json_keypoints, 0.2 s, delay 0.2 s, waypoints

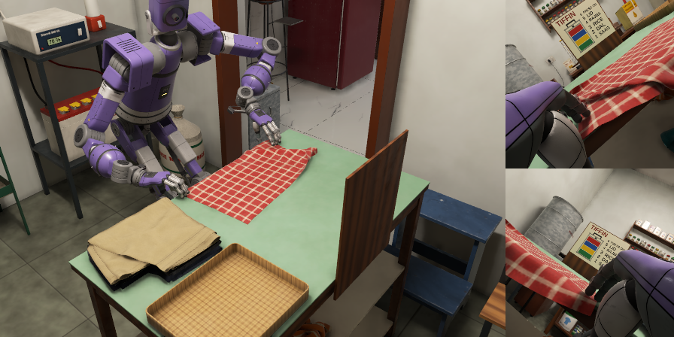R 487 -333 789, 67 24 -70, 66 24 71, 51, tips 15 14 124, 21 80 125, 4 80 126, -12 80 122. L 484 137 790, 42 -11 -90, -87 23 -43, 91, tips 15 5 125, 21 -101 125, 4 -100 125, -12 -100 122. Base. Camera 1577 -1178 1766, -56 63 -54, 75 66 -2
{"right": {"points": [406.1, -362.1, 872.9, 463.0, -341.6, 763.2, 510.1, -324.4, 814.1], "thumb": [14.8, 14.0, 124.3], "index": [21.0, 80.5, 125.2], "middle": [3.8, 80.4, 125.5], "ring": [-12.5, 79.9, 121.6]}, "left": {"points": [434.0, 149.7, 898.8, 435.6, 149.9, 766.7, 532.4, 124.2, 814.3], "thumb": [15.0, 5.2, 124.5], "index": [21.0, -100.8, 125.3], "middle": [4.1, -100.5, 125.0], "ring": [-12.5, -99.7, 122.0]}, "base": [0.0, 0.0, 0.000]}

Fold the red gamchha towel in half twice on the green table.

{"right": {"points": [399.1, -361.6, 871.2, 456.3, -340.8, 762.2, 501.8, -324.2, 810.8], "thumb": [14.9, 13.9, 124.3], "index": [21.0, 77.4, 125.2], "middle": [4.8, 77.7, 124.6], "ring": [-12.4, 80.0, 121.6]}, "left": {"points": [413.7, 149.6, 897.1, 414.9, 149.8, 765.3, 510.7, 124.4, 811.4], "thumb": [15.0, 5.3, 124.5], "index": [21.0, -97.1, 126.3], "middle": [4.1, -98.8, 125.3]}, "base": [0.1, 0.0, 0.000]}
